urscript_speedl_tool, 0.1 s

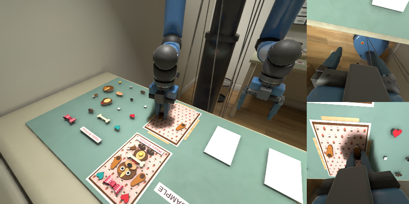R 38 388 456, 0 100 0, -92 0 39, 21. L 391 369 453, 0 100 0, -80 0 59, 94. Base. Camera 423, 1 59 81, 100 -1 0

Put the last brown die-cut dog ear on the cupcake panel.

speedl(in_tool([0.000, -0.002, 0.014, 0.00, 0.00, 0.00]), a=5) # right
rq_move(208) # right
speedl(in_tool([0.000, 0.000, 0.000, 0.00, 0.00, 0.00]), a=5) # left
rq_move(0) # left
set_base([0.000, 0.000, 0.00])
